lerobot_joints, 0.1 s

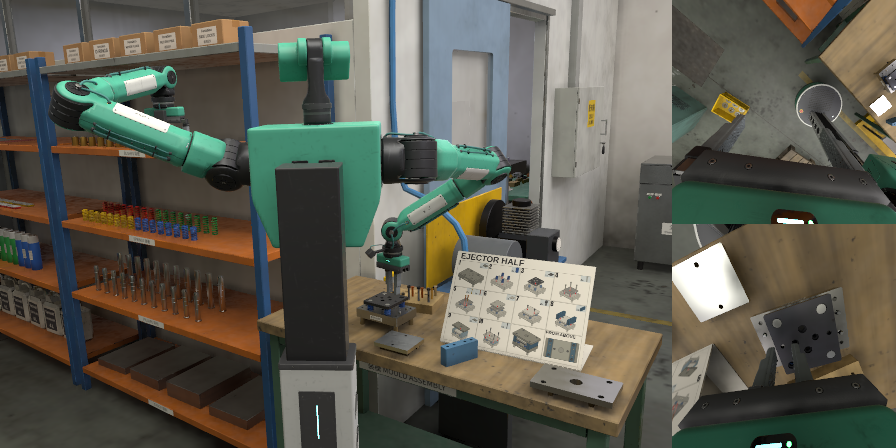R joints 81 39 -125 116 -117 58 -51, 423 -181 135, 0 0 -100, 68 74 0, 23. L joints 42 123 -18 120 125 -100 16, 300 505 642, 0 0 -100, 0 -100 0, 110. Torso joints 868. Base. Camera -1424 -196 773, 97 11 -22, 10 -99 -4
{"right_j1.pos": 81.5, "right_j2.pos": 39.0, "right_j3.pos": -125.4, "right_j4.pos": 115.7, "right_j5.pos": -117.2, "right_j6.pos": 57.6, "right_j7.pos": -50.5, "right_grip.pos": 21, "left_j1.pos": 41.5, "left_j2.pos": 122.6, "left_j3.pos": -18.3, "left_j4.pos": 120.3, "left_j5.pos": 125.1, "left_j6.pos": -99.7, "left_j7.pos": 16.5, "left_grip.pos": 100, "t1.pos": 868.1, "forward.pos": 0.0, "left.pos": 0.0, "turn_left.pos": 0.0}

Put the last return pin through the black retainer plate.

{"right_j1.pos": 82.8, "right_j2.pos": 40.9, "right_j3.pos": -125.3, "right_j4.pos": 109.7, "right_j5.pos": -111.8, "right_j6.pos": 55.2, "right_j7.pos": -60.0, "right_grip.pos": 21, "left_j1.pos": 41.5, "left_j2.pos": 122.6, "left_j3.pos": -18.3, "left_j4.pos": 120.3, "left_j5.pos": 125.1, "left_j6.pos": -99.7, "left_j7.pos": 16.5, "left_grip.pos": 100, "t1.pos": 868.1, "forward.pos": 0.1, "left.pos": 0.2, "turn_left.pos": 0.0}
